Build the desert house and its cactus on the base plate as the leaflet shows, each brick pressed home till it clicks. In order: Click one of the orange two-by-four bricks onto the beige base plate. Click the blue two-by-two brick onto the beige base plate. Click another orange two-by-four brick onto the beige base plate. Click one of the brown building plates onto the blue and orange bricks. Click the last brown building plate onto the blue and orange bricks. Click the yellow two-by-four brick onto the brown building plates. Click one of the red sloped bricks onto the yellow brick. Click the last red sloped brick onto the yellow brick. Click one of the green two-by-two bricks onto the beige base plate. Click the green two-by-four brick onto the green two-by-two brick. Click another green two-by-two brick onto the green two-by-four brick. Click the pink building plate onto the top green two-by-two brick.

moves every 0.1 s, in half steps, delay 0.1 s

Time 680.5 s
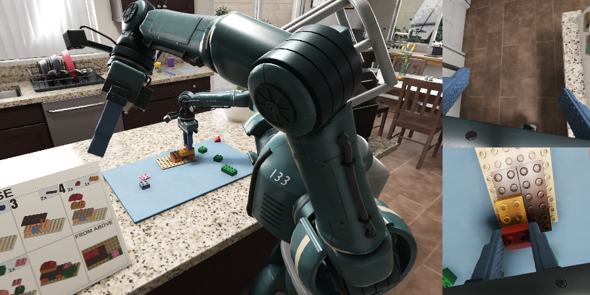C527 R468641526500600500448500585030e543581515 L458548341469578446459540582110e525514316

R500520500
hold
hold
R502508500
R502504500498500500510
R500502500
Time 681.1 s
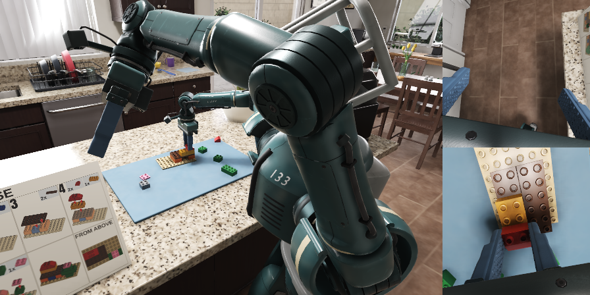C527 R468642526500600500448500585030e543581514 L458548341469578446459540582110e525514316

hold
hold
R500496498
R500482500
R504466504500502500500
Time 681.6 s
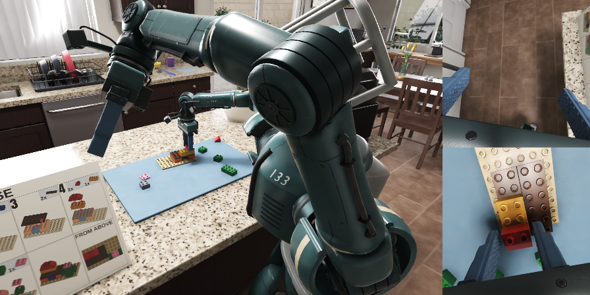C527 R468641526500600499448500585040e543581514 L458548342469578446459540582110e525514316

R518460526500508500500
R532462549500514500507e522504500
R546476568500518500500
R553492581500518500500
R555502585500518498500
